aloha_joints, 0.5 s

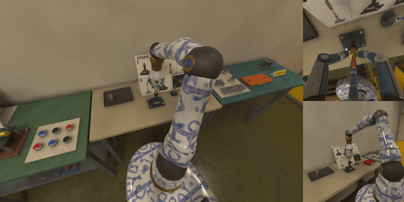R joints 58 27 46 96 -22 66 142, 479 -190 154, 0 -1 -100, -85 -52 1, 25, tips 0 -21 145, 17 10 145, -17 10 145. Torso joints 477. Base. Camera 8 113 677, 56 -32 -76, -49 -87 0
[1.017, 0.471, 0.798, 1.673, -0.380, 1.156, 2.478, 0.18, 0.000, -0.021, 0.145, 0.017, 0.010, 0.145, -0.017, 0.010, 0.145, 0.477, 0.000, 0.000, 0.000]

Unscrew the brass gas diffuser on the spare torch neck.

[1.011, 0.479, 0.786, 1.696, -0.388, 1.122, 2.485, 0.23, 0.000, -0.024, 0.147, 0.021, 0.012, 0.147, -0.020, 0.011, 0.147, 0.477, 0.000, 0.000, 0.000]
